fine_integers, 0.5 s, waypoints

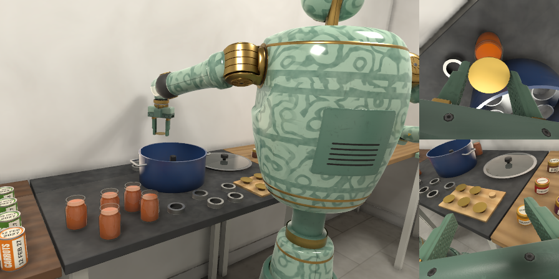R 325 -264 190, 34 89 -29, 93 -36 0, 90. L 548 484 157, 0 0 -100, -35 -94 0, 50. Base. Camera -808 419 479, 96 -11 -25, -10 -99 6
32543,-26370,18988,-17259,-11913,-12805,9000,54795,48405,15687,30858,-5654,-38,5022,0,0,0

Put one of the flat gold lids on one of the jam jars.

32516,-26403,18994,-17252,-11917,-12810,9000,54945,48505,14343,30937,-5670,2,4034,-3,4,0
